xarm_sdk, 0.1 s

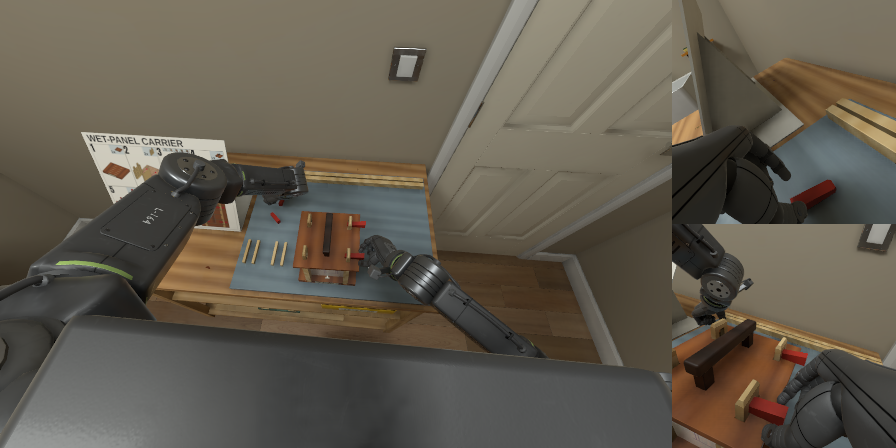R 366 -39 157, 0 51 -86, 100 1 1, 12, tips 13 22 105, 13 57 106, 5 36 61, -9 34 55, -18 33 49. L 602 246 57, 27 -3 -96, -9 -100 1, 14, tips 13 -21 104, 13 -57 105, 6 -36 62, -8 -34 55, -18 -32 49. Base. Head 5 60. Camera 120 6 741, 50 4 -87, 9 -100 0
right.set_servo_cartesian([366.4, -38.7, 157.2, 179.1, -31.0, 91.2])
right.set_gripper_position(127)
right.move_thumb(12.6, 21.8, 104.6)
right.move_index(12.5, 56.5, 105.7)
right.move_middle(5.0, 36.3, 61.4)
right.move_ring(-8.5, 33.9, 54.9)
right.move_little(-18.2, 32.9, 49.3)
left.set_servo_cartesian([602.4, 245.5, 57.5, 179.6, -15.6, -5.1])
left.set_gripper_position(143)
left.move_thumb(12.9, -20.5, 104.1)
left.move_index(12.7, -57.1, 105.4)
left.move_middle(5.6, -36.3, 61.8)
left.move_ring(-8.1, -33.6, 55.2)
left.move_little(-18.0, -32.2, 49.5)
base.move(0.0, 0.0, 0.0)
head.move(5.0, 59.9)

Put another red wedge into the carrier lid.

right.set_servo_cartesian([366.5, -40.0, 177.7, 179.1, -30.5, 91.7])
right.move_thumb(12.3, 22.3, 104.7)
right.move_index(12.8, 57.0, 105.7)
right.move_middle(5.2, 36.5, 62.6)
right.move_ring(-8.6, 33.9, 55.4)
right.move_little(-18.1, 33.2, 49.2)
left.set_servo_cartesian([602.4, 245.4, 40.5, 180.0, -14.9, -5.7])
left.set_gripper_position(142)
left.move_thumb(13.0, -20.5, 104.1)
left.move_index(13.1, -56.9, 105.1)
left.move_middle(5.5, -36.5, 61.4)
left.move_ring(-8.2, -34.4, 54.3)
left.move_little(-17.7, -32.2, 48.7)
